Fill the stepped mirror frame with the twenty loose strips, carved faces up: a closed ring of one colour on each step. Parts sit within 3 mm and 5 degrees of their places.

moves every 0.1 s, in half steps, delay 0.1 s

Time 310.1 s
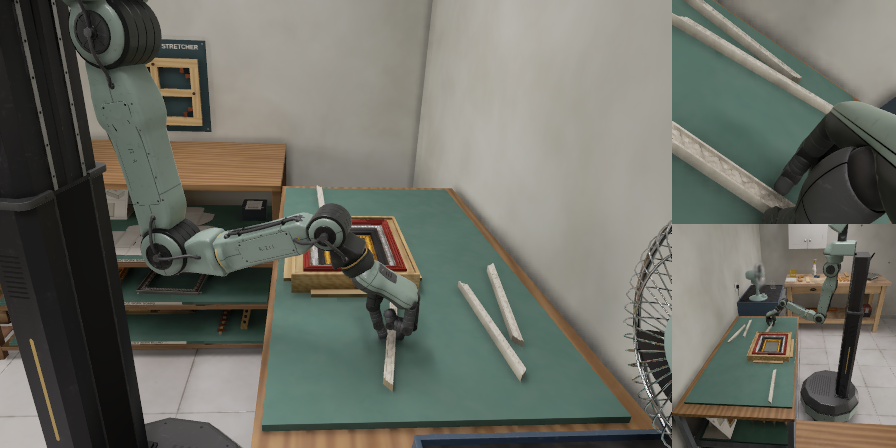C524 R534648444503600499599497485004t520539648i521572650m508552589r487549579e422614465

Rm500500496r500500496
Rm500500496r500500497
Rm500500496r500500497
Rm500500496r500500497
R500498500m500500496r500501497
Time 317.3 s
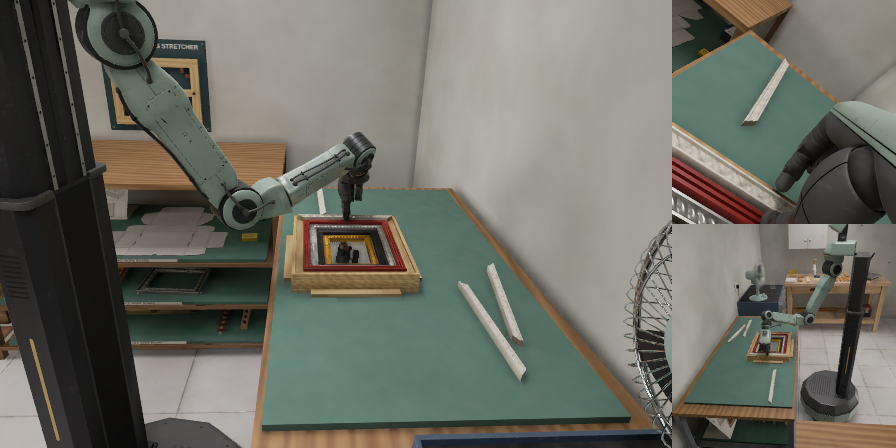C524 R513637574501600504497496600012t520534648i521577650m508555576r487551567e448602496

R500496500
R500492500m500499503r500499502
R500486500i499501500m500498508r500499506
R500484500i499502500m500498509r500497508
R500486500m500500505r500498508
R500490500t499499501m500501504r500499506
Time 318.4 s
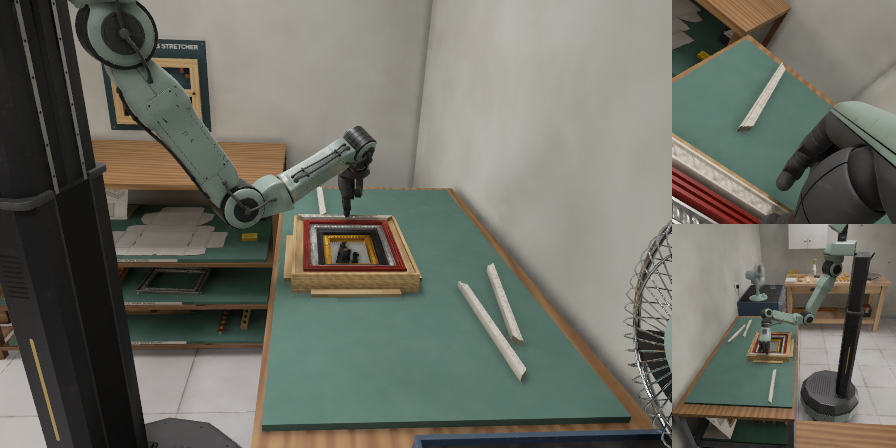C524 R513633574501600504497496600014t519532649i520579650m508553589r487548579e449602497

R510498492500504500500
R524496479499514502500
R547494461500526500500
R566494444500536500500
R581496432500542500500
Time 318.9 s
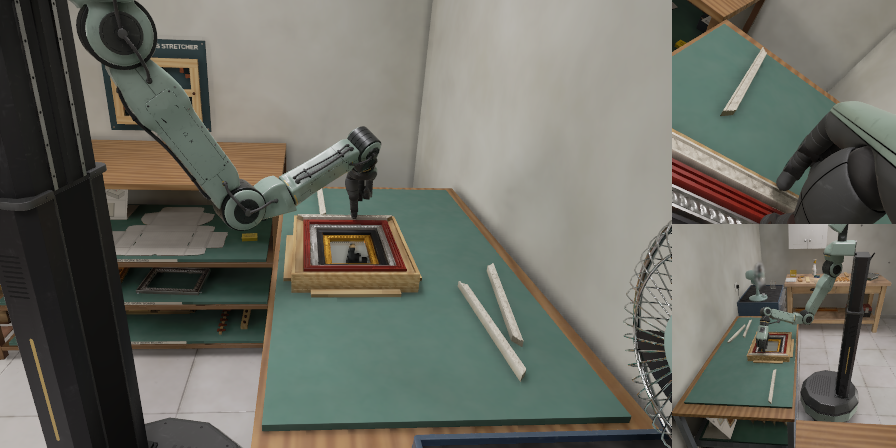C524 R521632567502600503512496599014t519532649i520579650m508553589r487549579e450602495

R588498427500546500500
R589498425500548500500
R589498425500550500500
R589498425498550499500
R589498425498548499500
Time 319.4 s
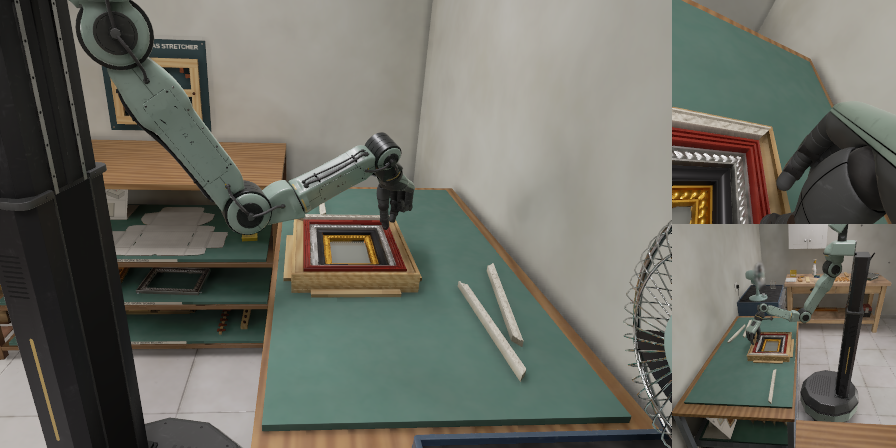C524 R545631547501600503554496584014t519532649i520579650m508553589r487549579e455601488

R591496426499548497500
R591498426499548497500
R591498426498548499500
R589496425498550499500
R589496425499550497500
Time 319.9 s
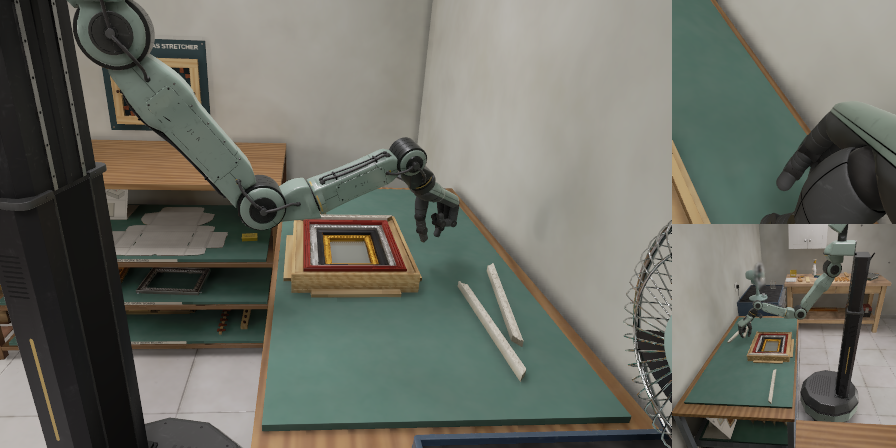C524 R570631527502600502586497552014t519532649i520579650m508553589r487549579e464596485

R591498426499548497500
R590498428498548499500
R587496429498548499500
R583498431499546497500
R573506441498540496500
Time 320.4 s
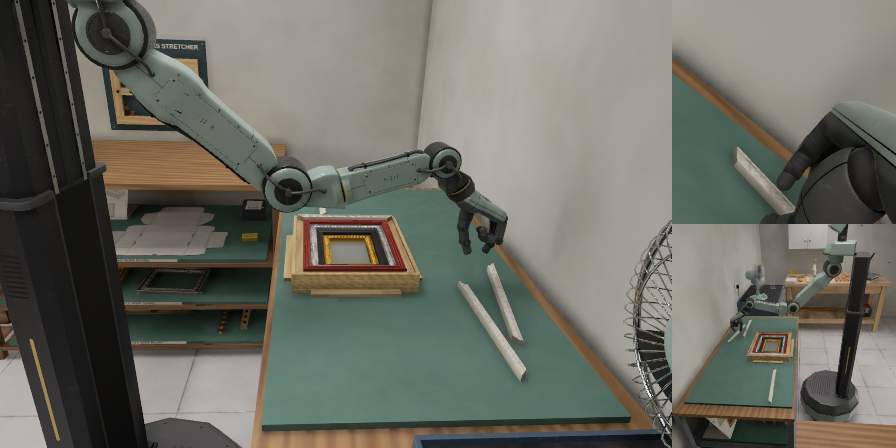C524 R597630505503600501600497504014t519532649i520579650m508553589r487549579e481582483

R554520458497530498500
R534526474498518499500
R516524489499508497500
R504516498499504497500
hold
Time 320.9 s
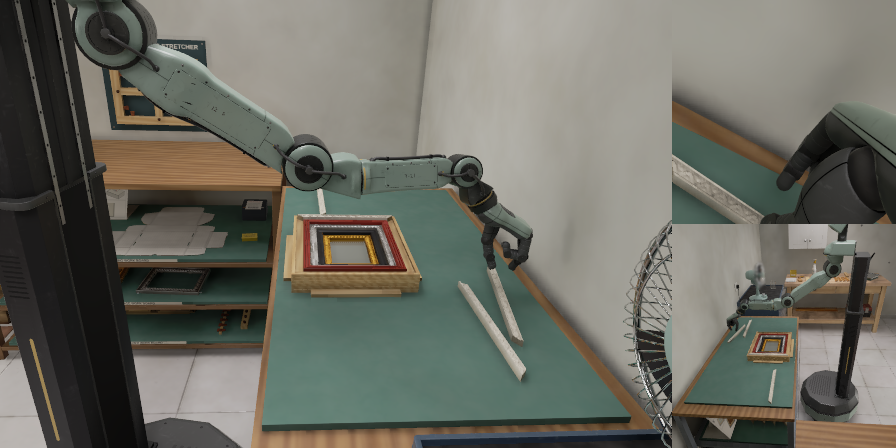C524 R605635498503600500599497488014t519532649i520579650m508553589r487549579e488573483

hold
R498514485t500503500i500499500
R496528467t500504499i500498499
R496534453t501509498i501492498m500500498r500500499
R494534448t500501500i500499500m500500501r500500501
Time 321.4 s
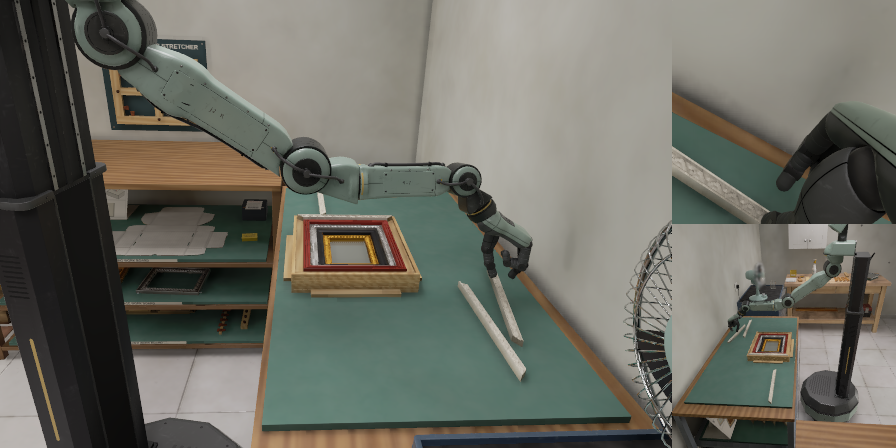C524 R605640493504600500599496488011t519535649i521578650m508553589r487549579e487574481

R495534455t501505499i501496500m500500499r500500499
R495530474t501509498i501492498m500500496r500500497
R498522487t500497501i500501501m500500501r500500501
R499516497t499494501r500500502
Rt499491502i499507502m500500503
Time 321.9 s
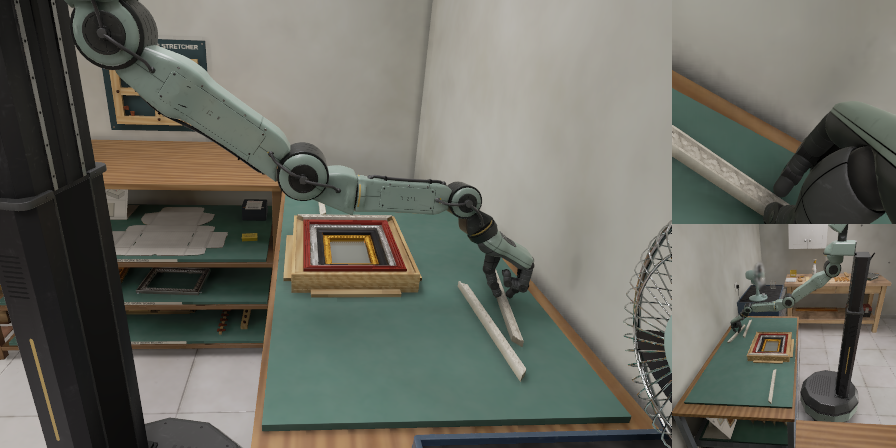C524 R604647485504600500599496488002t520541648i521573649m508552587r487548579e487576476

Rt499495501
Rt500499500
hold
hold
R500500500
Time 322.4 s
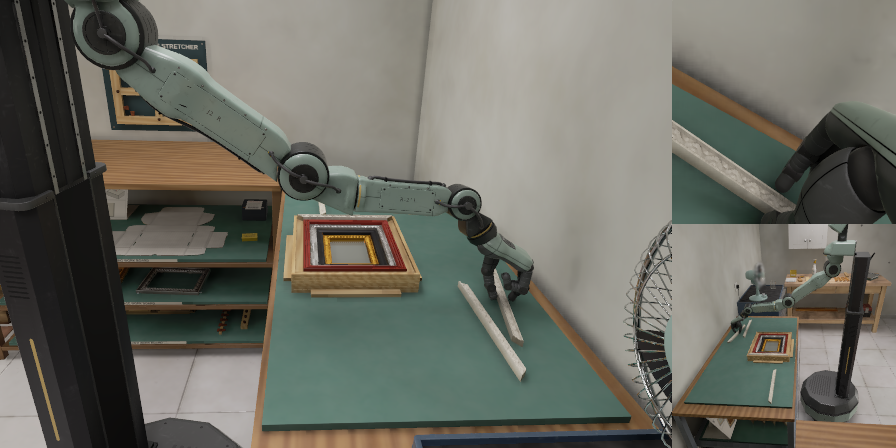C524 R604648485504600500599496488011t519535649i521577650m508553589r487549580e487575476

Rt500504500i500496500
Rt500505500i500494500
Rt500505500
Rt500505500i501494500
Rt500503499i501495499r500500499
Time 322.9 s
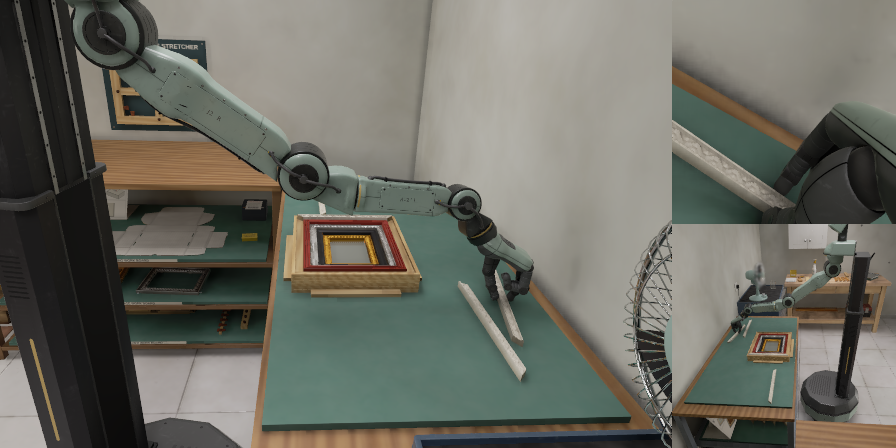C524 R604648485504600500599496488005t519539649i521573651m508553589r487549580e487575476

Rt501510497i502489496m500500497r500500497
Rt502517494i503483493m500500496r500500496
Rt502518494i503483494
Rt502518494i503483494m500500496r500500497
Rm500500496r500500497
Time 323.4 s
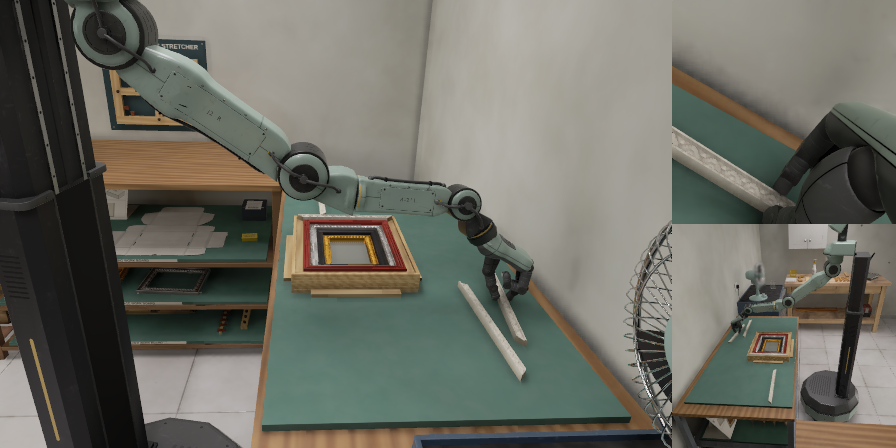C524 R604648485504600500599496488003t520540648i522571650m508553585r487549576e487575476

Ri502482494m500500496r500500497
Rm500500496r500500497
Rm500500496r500501497
R500494500
R500484500m500500497r500501497
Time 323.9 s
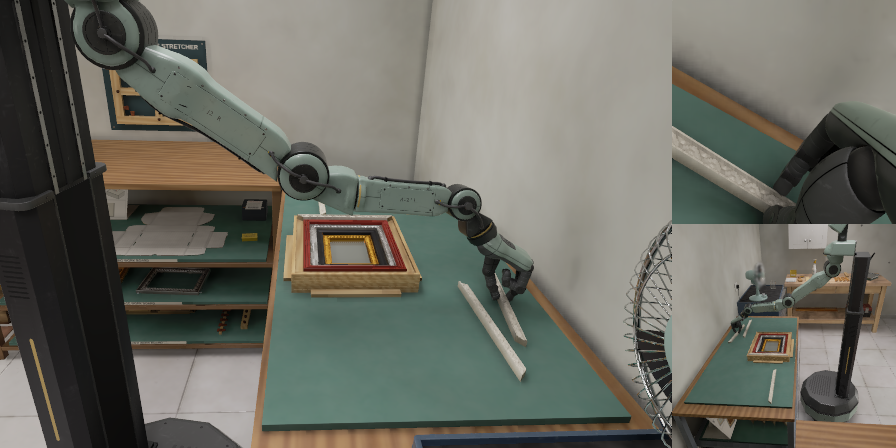C524 R604648485504600500599496488003t519540648i521571650m508553579r487549571e487575476

R499466502
R497446501m500501498r500501497
R490434508
R477434523499498502500
R455452543499496502500
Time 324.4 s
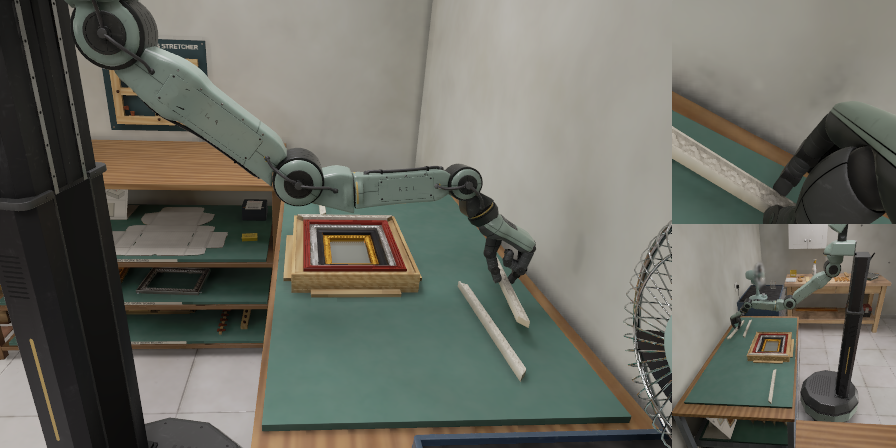C524 R602635486504600500599496488003t519540648i521571650m508554576r487551568e484578476

R437476562500496500500
R422494575500496500500
R418500579499494502500
R415504582501494503500
R415504582501494503500
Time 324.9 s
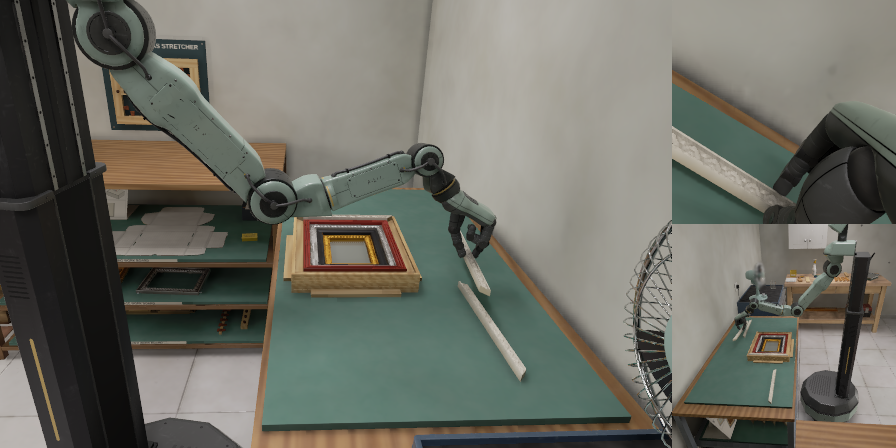C524 R583630504505600499600495493003t519540648i521571650m508554576r487551567e470592483

R417502580499494502500
R415502582499494502500
R417502580
R418502579502496501500
R431502568502494501500
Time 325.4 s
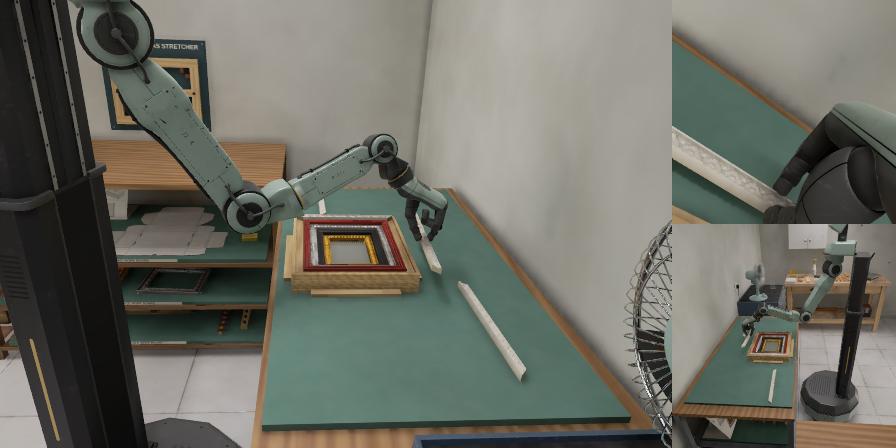C524 R560630526505600499600495497003t519540648i521571650m508554576r487551567e454601489

R449502549
R470502531
R487502513
hold
R500500500
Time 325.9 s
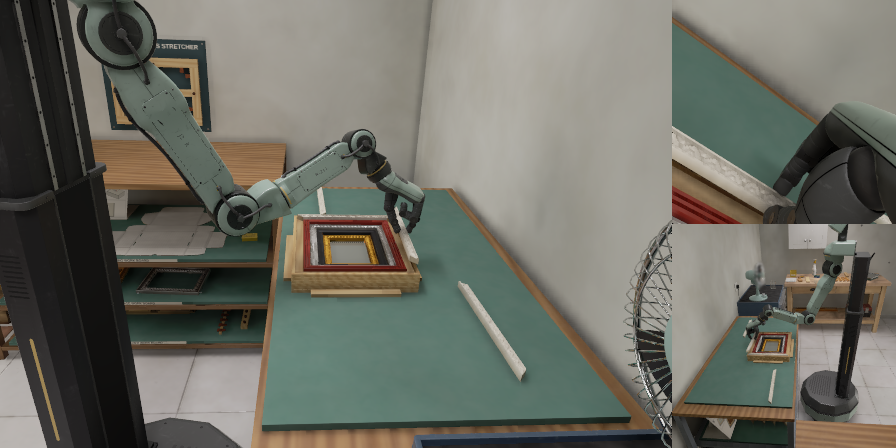C524 R550631536504600500600496499003t519540648i521571650m508554576r487551567e447604492

hold
hold
R500506500501496491500
R498514499501494482500
R496520500502496485500t504517495r500501500
R497518501502498492500
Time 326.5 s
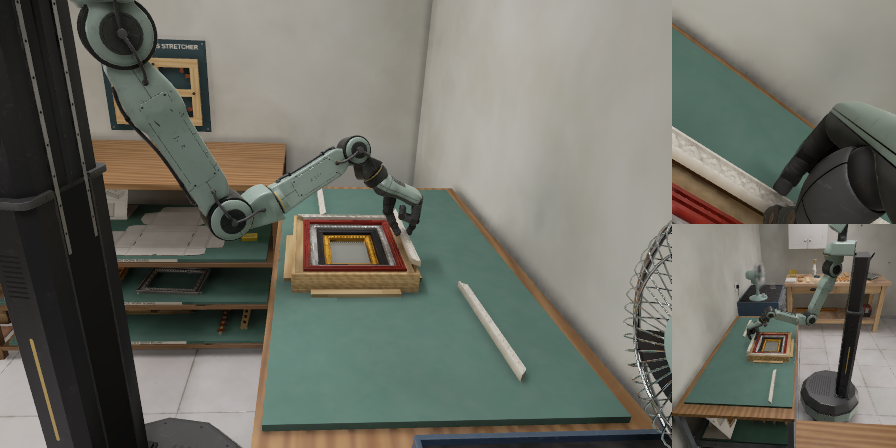C524 R550633536512599501599488502003t519540648i521571650m508554576r487551567e444606490

R498516499
R498512499
R497508501
R496504500
R494504499
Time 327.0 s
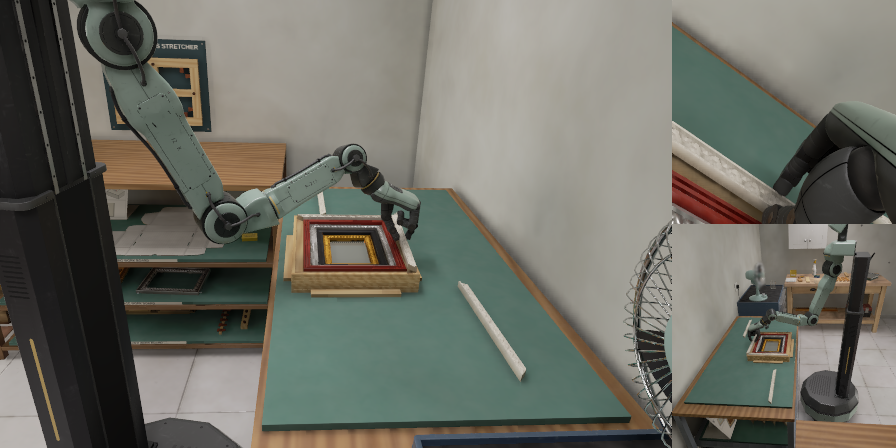C524 R550636536514599502599486502003t520540648i521571650m508554576r487552567e441607489

R493502500
R493502500
R493502500
R496502500500500504500
R497502501499500509500
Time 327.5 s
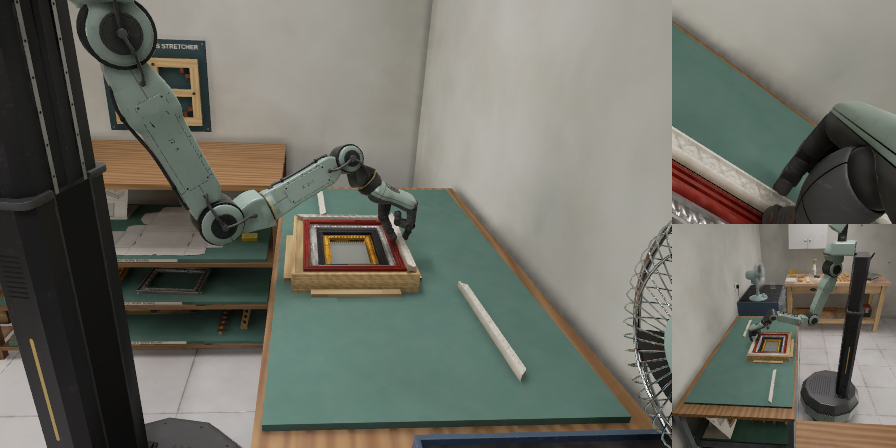C524 R548636536514599502599486502003t520540648i521571650m508554576r487552567e439608488

R501502503498500511500
R502502504498500511500
R502500501499500509500
R502500497500500507500
hold
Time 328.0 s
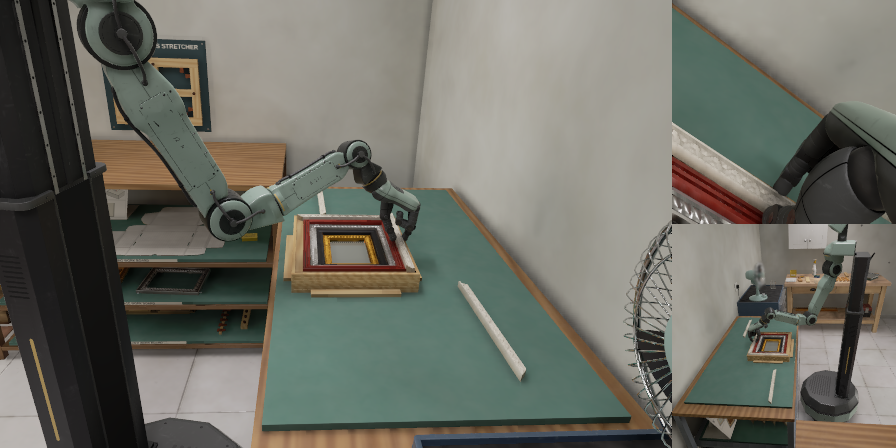C524 R548636536505600501600495502003t520540648i521571650m508554576r487552567e443606490

R500500496
R501500498
R502500501
hold
hold
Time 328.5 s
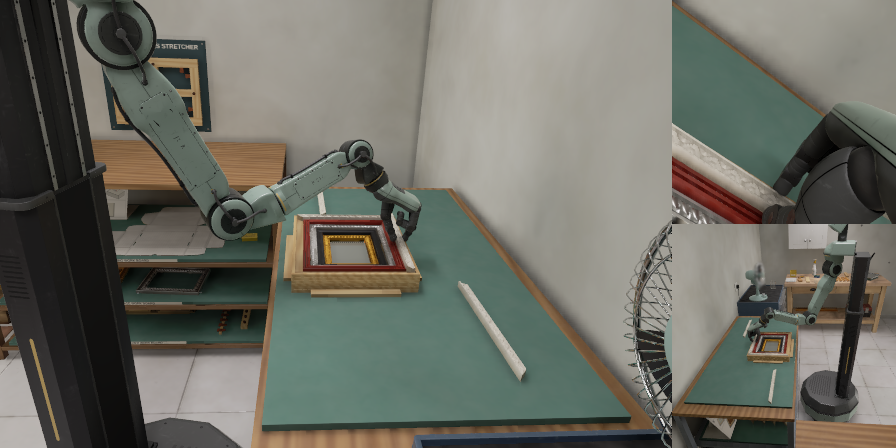C524 R548636536504600501600496503003t520540648i521571650m508554576r487552567e444606490

hold
Rt501509497i501491497
Rt499500500i500499500
Rt500499500i500501500
hold
Rt501499500i500501500
hold
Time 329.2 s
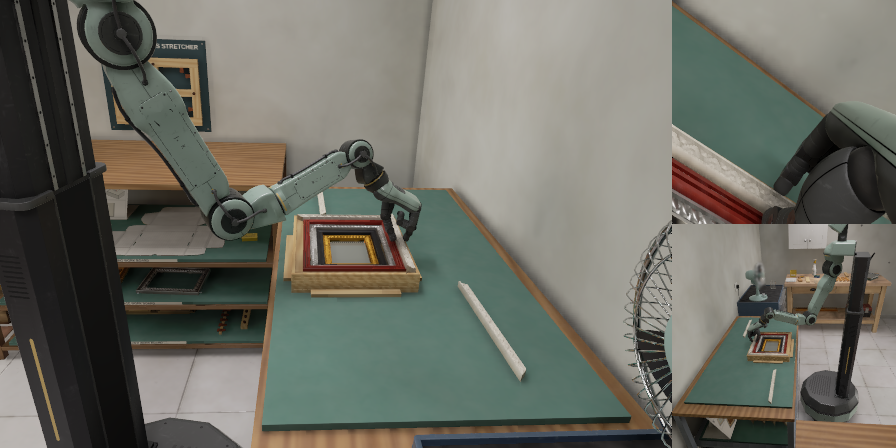C524 R548636536504600501600496502006t520538649i521573651m508554576r487552567e444606490

Rt500495500i499504500
Rt500495500i499504499
R500500500t500494500
Ri500501500
R500498500
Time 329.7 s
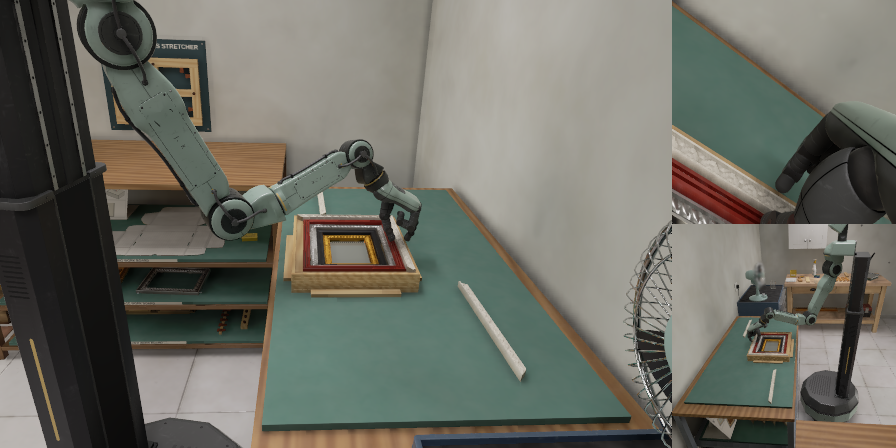C524 R548636536504600501600496502012t520534648i521577650m508554576r487552567e444606490

R500496500
R500492500t500501500m500500502r500499503
R500486500t500503500m500497505r500498507
R500484500m500500506r500497508
R500486500m500500505r500498508
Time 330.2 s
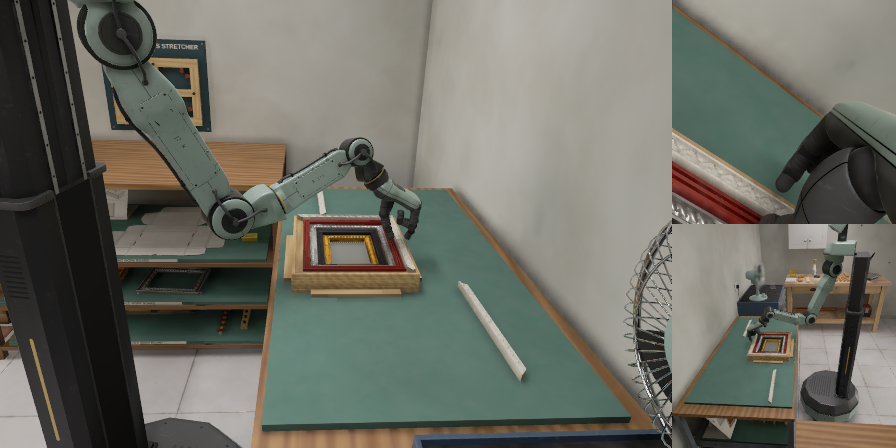C524 R548635536504600501600496502013t520533649i521577651m509553578r487550570e445606490

R500492500m500500503r500499505
R500496500m499502505r500500503
Rm499502504r500500502
Rm499501504
Rm500500502
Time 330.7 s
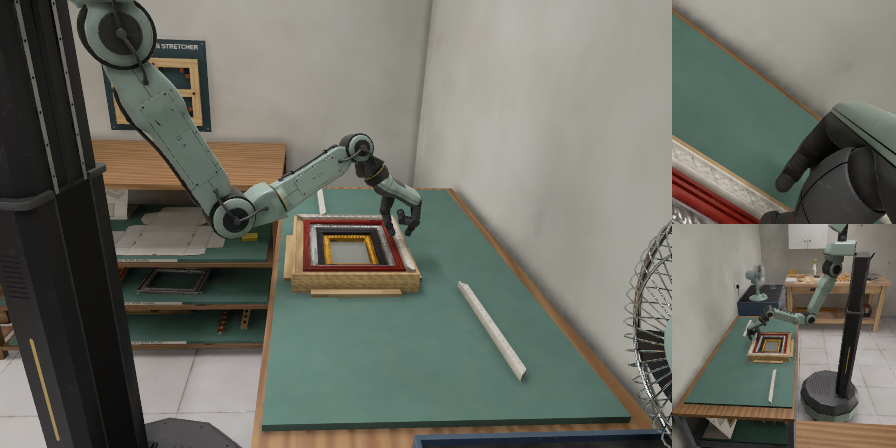C524 R548633536504600501600496502012t520534649i521577651m508554586r487548579e445605491

R503498495
R507496488m500499501
R519496469m500499501
R534494443500498500500m500499501
R550494418500496500500m500499501
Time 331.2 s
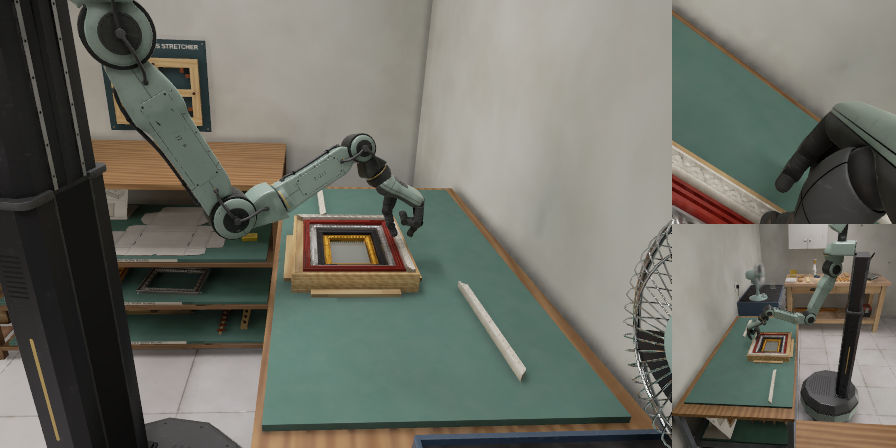C524 R551632531504600501600496503011t520534649i521577651m508553588r487548580e447605488

R560494401500496500500
R565496392500496500500m500500501
R566496390500496500500
R566496390498496499500
R566496390498496499500
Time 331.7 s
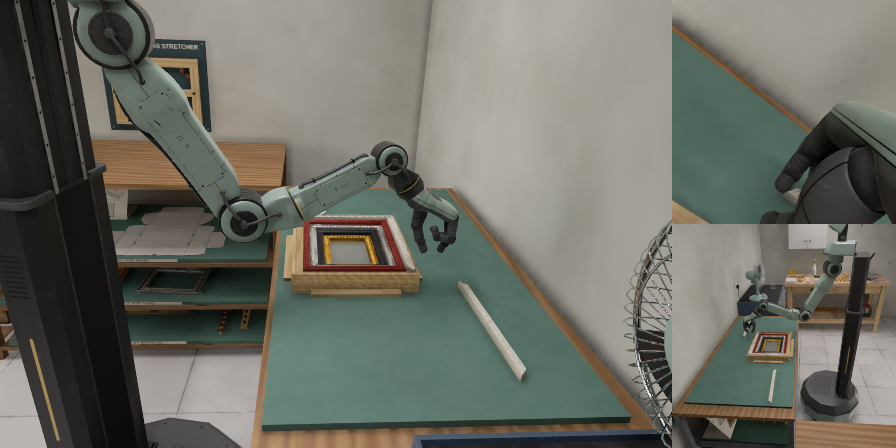C524 R567631506503600501600497507011t520534649i521577651m508552589r487548580e456602481

R565496392500496500500
R563496395500496500500
R554506411
R537522434498498499500
R521528461
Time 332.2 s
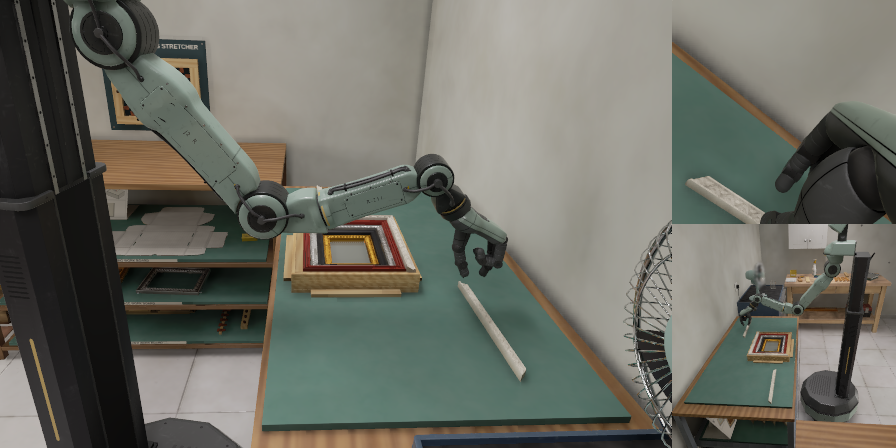C524 R584631478503600501599497510011t520535649i521577651m508553590r487548580e469594469

R509522485
R503514499
R499508502
hold
hold
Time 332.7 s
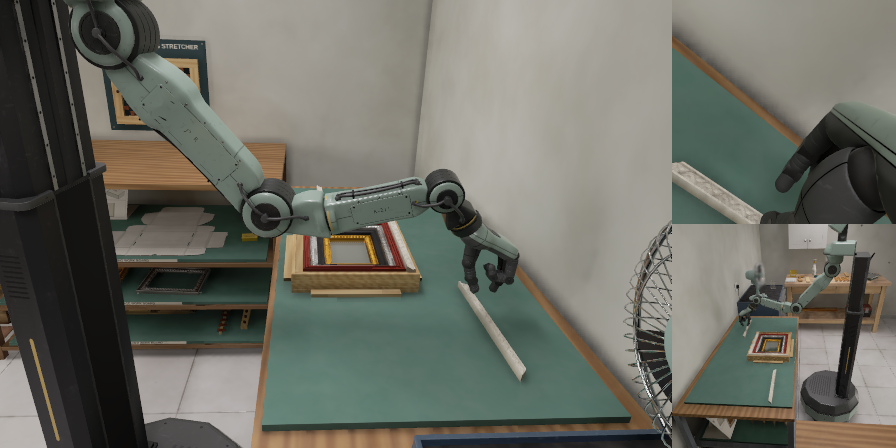C524 R587636472503600500599497511011t520535649i521577651m508553590r487548580e471592467

hold
R501512487
R504526470
R505532454501500498500
R505534445
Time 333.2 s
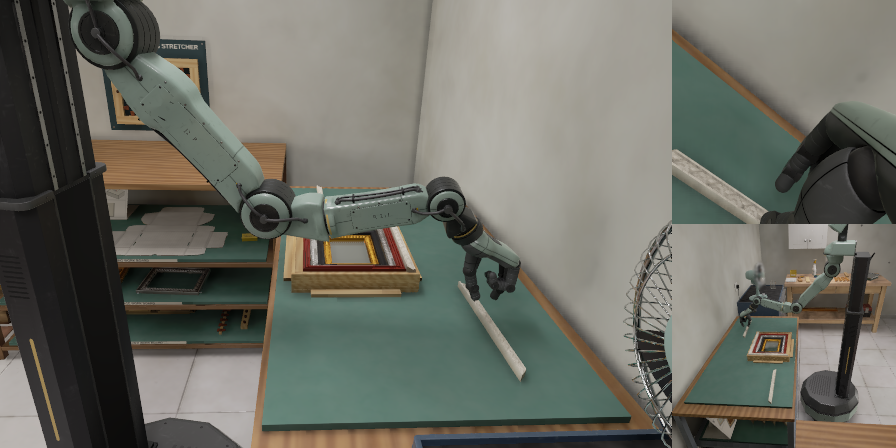C524 R588640468503600500599497511011t520535649i521577651m508553590r487548580e471592465

R505534456
R503530472
R500522488
R499514497
R500506500
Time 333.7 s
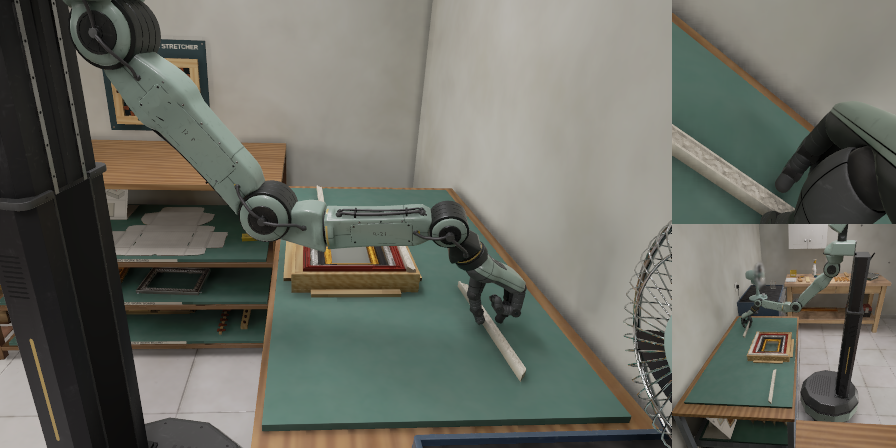C524 R589647460504600501599496511011t520535649i521577651m508553590r487548580e472591461

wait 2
R500500500
Rt499501500i500497499
Rt500504500i501493500
Rt500504500
Rt500504500
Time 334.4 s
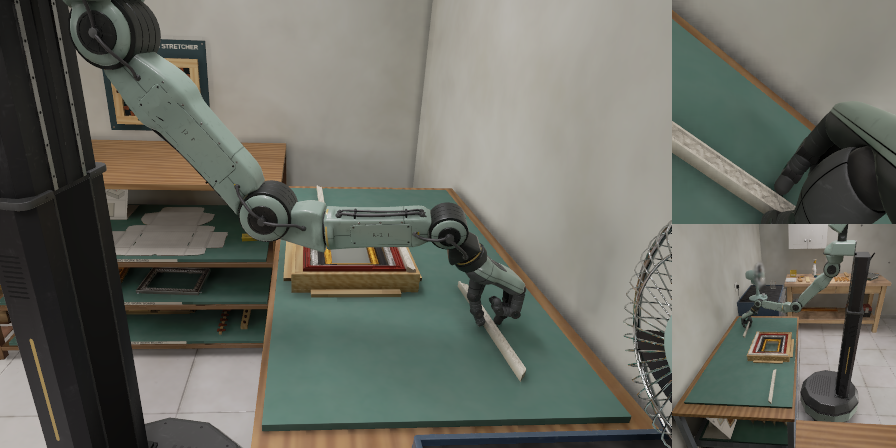C524 R589648459504600500599496511006t520537649i521572651m508553590r487548580e472591461

Rt500501500i500498499
Rt500507498i501492497m500500498r500500499
Rt501513496i502485495m500499496r500500496
Rt502518494i503482494
Ri503483494m500500496r500500496
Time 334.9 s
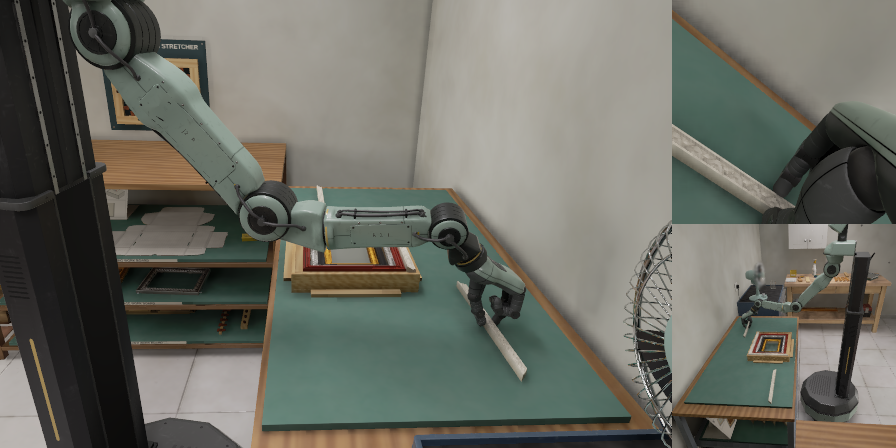C524 R589648459504600500599496511004t520538648i521570650m508552587r487548577e472591461

Ri503483494m500500496r500500497
Rm500500496r500500497
Rm500500496r500500497
Rm500500496r500501497
R500498500
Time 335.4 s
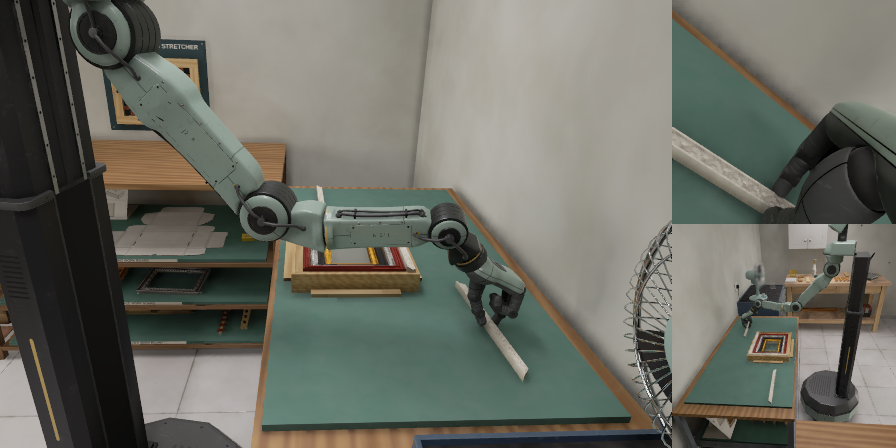C524 R589648459504600500599496511003t520539648i522570650m508552581r487548572e472591461

R500490500m500500497r500501497
R500476500
R499454502m500501497r500501498
R495436504
R480434514m500501498r500502499
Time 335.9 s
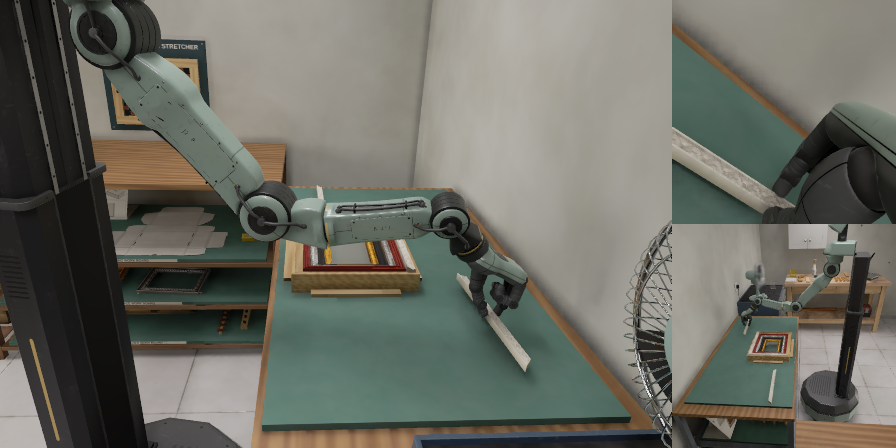C524 R589641460504600500599496511004t520539648i522570650m508553577r487550569e471591461

R461442526
R435466542
R414486558500502500500
R401498567
R400500568501502503500
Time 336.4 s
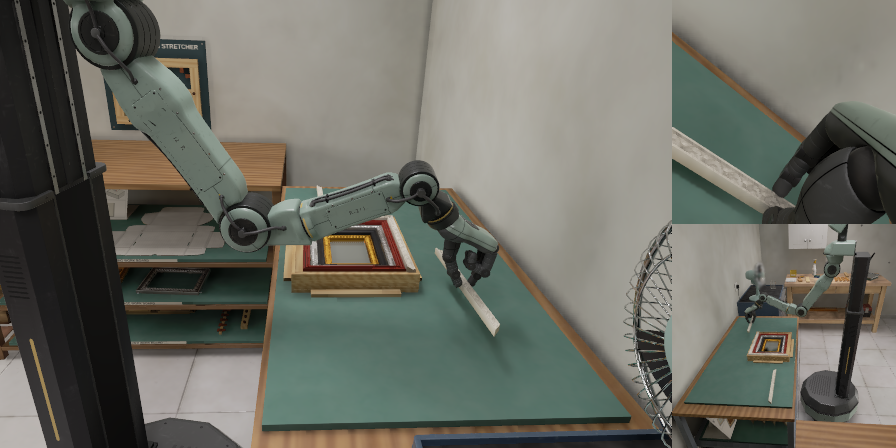C524 R570630472505600500599495510004t520539648i522570650m508554575r487552568e456603467

R399504567501502503500
R399504567
R398504569501502503500
R398502569
R398502569500502500500
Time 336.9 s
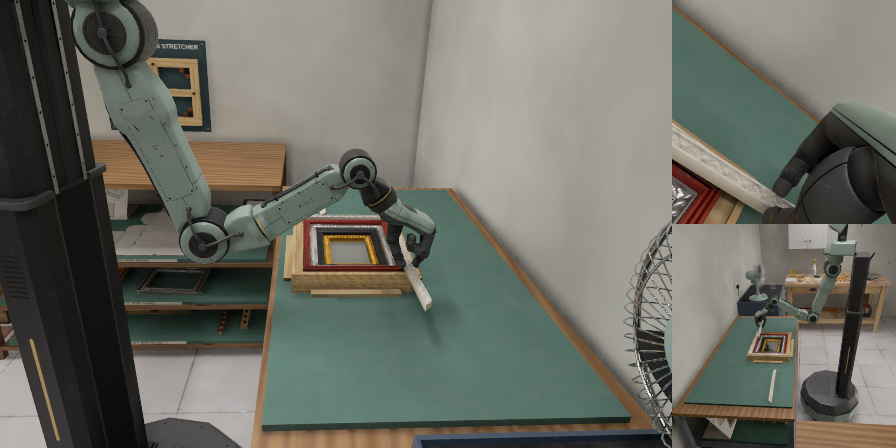C524 R542630491505600500600495508004t520539648i522570650m508554575r487552568e433612473

R398502569
R398502569501502503500
R397502566501502503500
R399504567
R398504569
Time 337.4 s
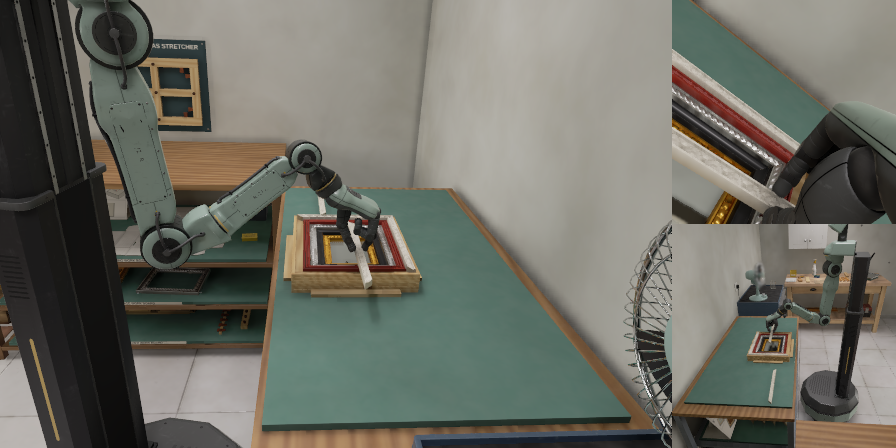C524 R517630507506600500600494505004t520539648i522570650m508554575r487552568e415615472

R401502567501502503500
R406502563
R410502560502502501500
R413502560
R423502550
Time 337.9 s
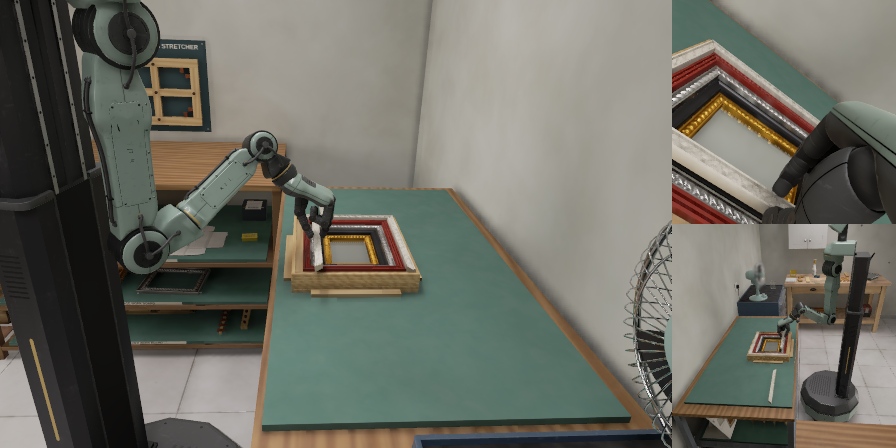C524 R491630524506600500600494503004t520539648i522570650m508554575r487552568e403615467

R442502538
R464502525501500503500
R486502512
R497502505
hold
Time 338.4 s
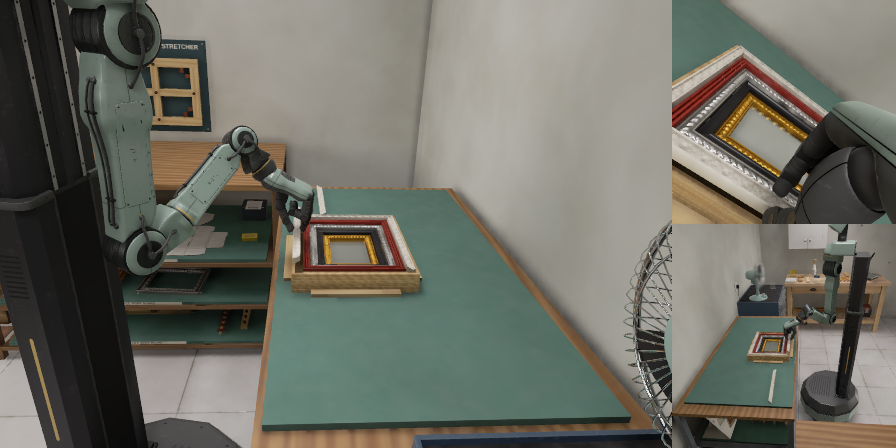C524 R480630532506600500600494503004t520539648i522570650m508554575r487552568e403615464

hold
R500500500499500502500
R500508500499500509500
R502516501500500516500
R502518501499500513500
R501518498499500509500
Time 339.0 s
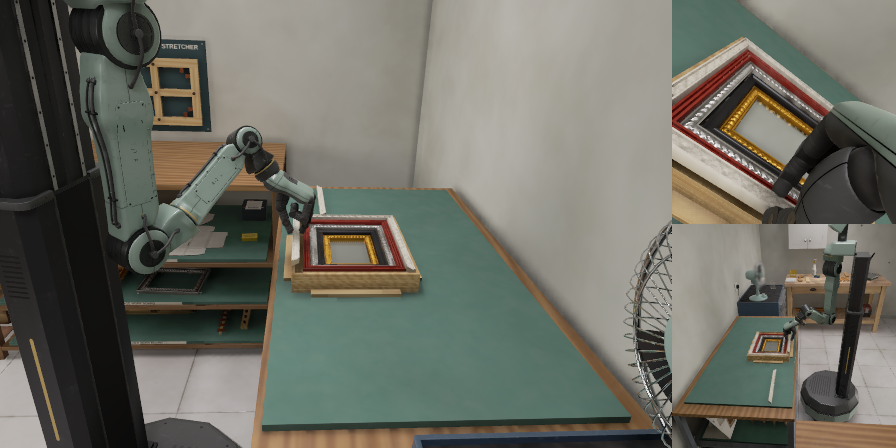C524 R480632532499600500600501503004t520539648i522570650m508554575r487552568e404616466

R503514499
R504512500
R503508499
R503504499
R504504500t503517495
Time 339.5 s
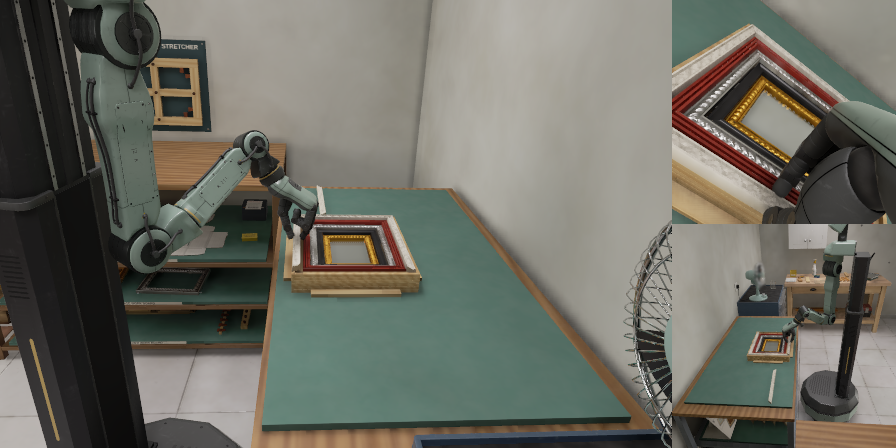C524 R480636532495600500600505503004t520539648i522570650m508554575r487552568e404616467

R506504501
R507502500
R509502501499500497500
R506502501500500493500
R502502501501500491500
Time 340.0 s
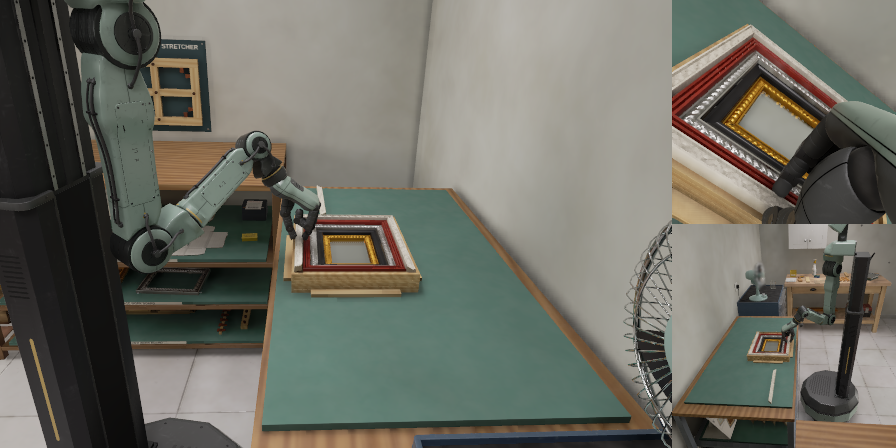C524 R482636532496600499600504503004t520539648i522570650m508554575r487552568e405616468

R498500496502500489500
R498500496500500488500
R497500501501500491500
R496502502501500494500
R498502503
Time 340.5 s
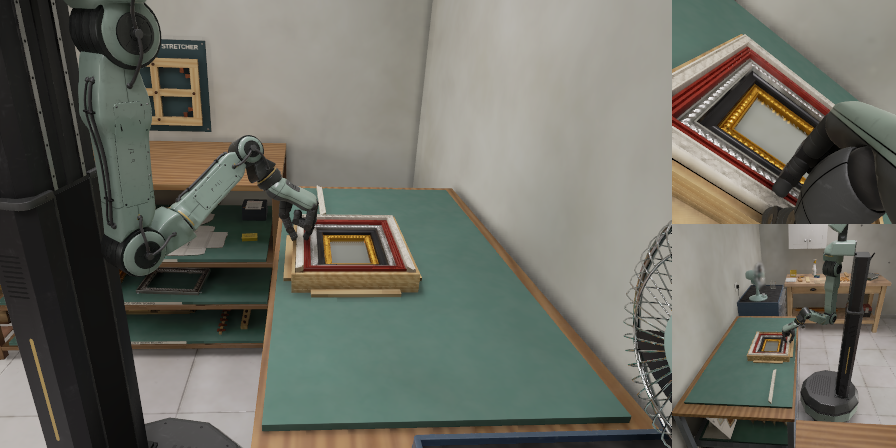C524 R482636532505600500600495503004t520539648i522570650m508554575r487552568e402615464

R498500503
hold
R498500499
hold
hold
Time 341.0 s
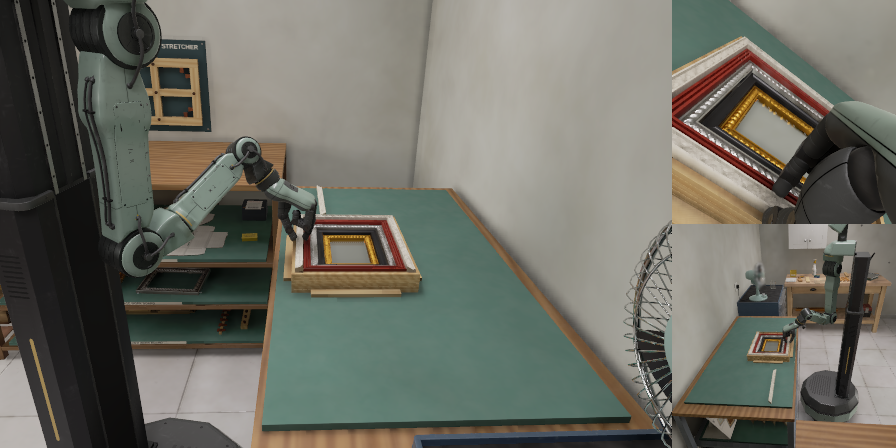C524 R482637532506600500600494503004t520539648i522570650m508554575r487552568e401615463

hold
Rt502509498i501491498
Rt501500500i500499500
Rt500499500i500501500
hold
Rt500500499
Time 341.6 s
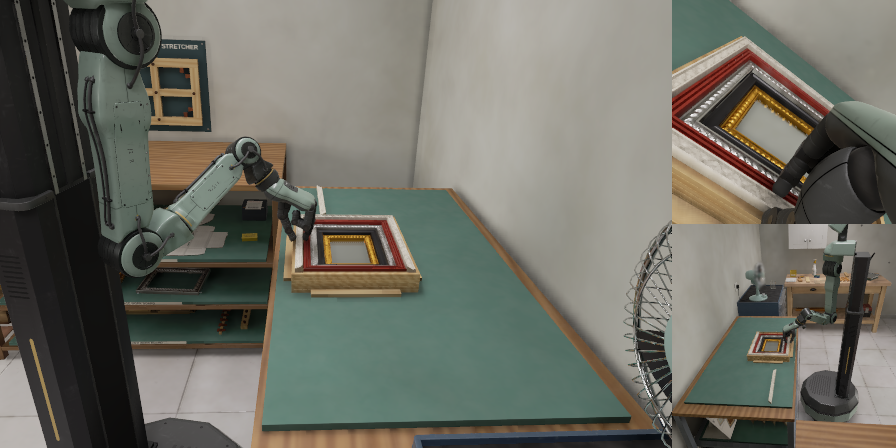C524 R482637532506600500600494503006t520537649i522571651m508554575r487552568e401615462

Rt500499500i500501500
Rt500496500i499504500
Ri499504499
Rt500498500i499505499m500500502r500498504
Rt500501500m500499508r500499506
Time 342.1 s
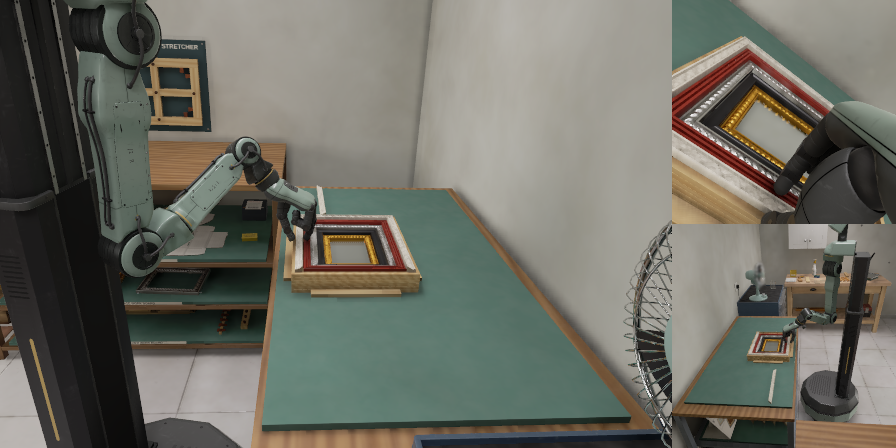C524 R482637532506600500600494503011t520534648i521575650m508554575r487552568e401615462

R500498500i500502500m500499506r500499506
R500496500m500499509r500499507
R500492500m500500506
R500486500m500500506r500499504
R500486500r500499502
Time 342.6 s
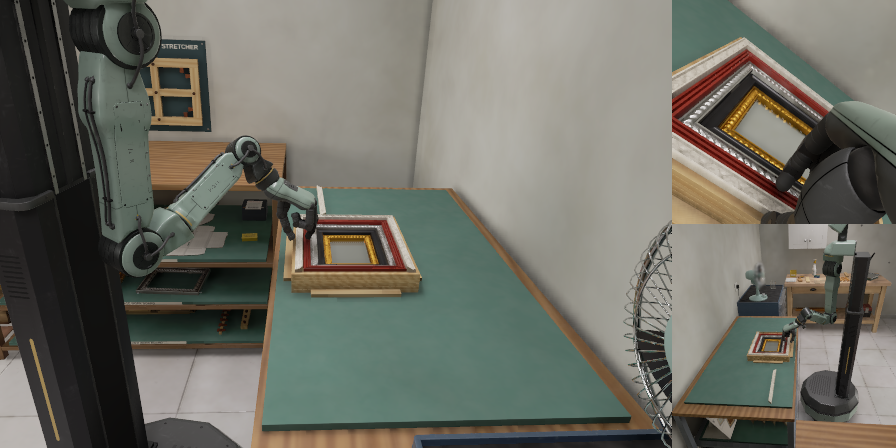C524 R482636532506600500600494503011t520535648i521578650m508552586r487549577e401615463

R500488500m500500502
R500492500
R500496500
hold
hold
